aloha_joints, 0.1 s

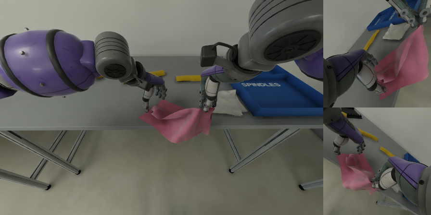R joints 137 52 -87 134 79 -89 80, 427 -125 1004, -14 0 -99, 99 3 -14, 0, tips 15 35 126, 22 48 125, 4 48 126, -13 47 122. L joints 121 40 -86 118 67 -66 45, 500 25 944, -1 1 -100, -80 60 1, 72, tips 15 -3 124, 21 -90 126, 4 -90 125, -12 -91 121. Torso joints 358. Base. Head 0 46. Camera 188 0 1238, 70 0 -72, 0 -100 0
[2.118, 0.703, -1.502, 2.055, 1.164, -1.158, 0.788, 0.75, 0.015, -0.003, 0.124, 0.021, -0.090, 0.126, 0.004, -0.090, 0.125, -0.012, -0.091, 0.121, 2.399, 0.916, -1.523, 2.333, 1.377, -1.554, 1.390, 0.00, 0.015, 0.035, 0.126, 0.022, 0.048, 0.125, 0.004, 0.048, 0.126, -0.013, 0.047, 0.122, 0.358, 0.000, 0.000, 0.000, 0.000, 0.800]

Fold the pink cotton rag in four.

[2.082, 0.682, -1.520, 2.026, 1.128, -1.099, 0.754, 0.75, 0.015, -0.004, 0.124, 0.021, -0.091, 0.126, 0.004, -0.090, 0.125, -0.013, -0.090, 0.122, 2.398, 0.916, -1.523, 2.332, 1.377, -1.554, 1.389, 0.01, 0.016, 0.049, 0.122, 0.021, 0.043, 0.123, 0.004, 0.044, 0.124, -0.013, 0.048, 0.122, 0.358, 0.000, 0.000, 0.000, 0.000, 0.798]
